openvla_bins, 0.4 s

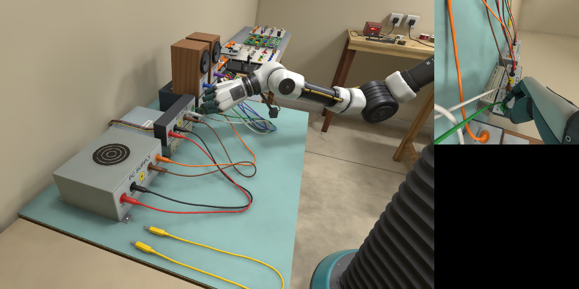R -41 -105 790, -79 16 59, -48 43 -76, 0, tips 7 39 123, 17 57 125, 7 45 63, -10 43 56, -22 42 51. Base. Camera 464, 6 -81 -59

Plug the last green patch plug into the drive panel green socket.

128 128 128 128 128 128 0 130 120 131 127 137 132 128 128 128 128 128 128 128 128 128 128 128 128
